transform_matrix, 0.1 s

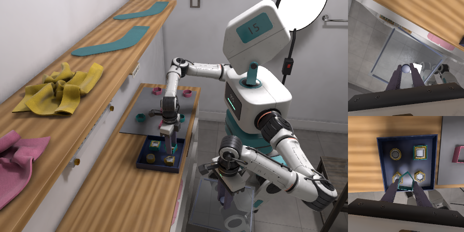R 446 38 77, -1 0 -100, -53 -85 1, 50. L 321 440 168, -1 0 -100, 25 -97 0, 29. Base. Camera 567 983 985, -12 -79 -60, -99 17 -3
right matrix: 0.849 -0.529 -0.010 0.446 -0.529 -0.849 -0.004 0.038 -0.006 0.008 -1.000 0.077; gripper: 0.050
left matrix: 0.969 0.247 -0.008 0.321 0.247 -0.969 -0.001 0.440 -0.008 0.000 -1.000 0.168; gripper: 0.029
base: 0.000 0.000 0.000

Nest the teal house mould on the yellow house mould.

right matrix: 0.917 -0.398 -0.005 0.453 -0.398 -0.917 0.002 0.062 -0.005 0.000 -1.000 0.070; gripper: 0.046
left matrix: 0.969 0.247 -0.007 0.321 0.247 -0.969 -0.003 0.440 -0.008 0.001 -1.000 0.169; gripper: 0.019
